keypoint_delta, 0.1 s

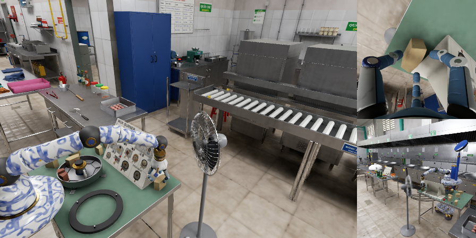R -89 805 892, -6 99 12, -80 -11 58, 64, tips 0 -40 146, 34 20 146, -35 20 146. Base. Camera 880, 1 44 90, 100 -3 0

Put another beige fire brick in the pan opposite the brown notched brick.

R500514501497500503504501498t500502500i498499500m502499500 B500500500
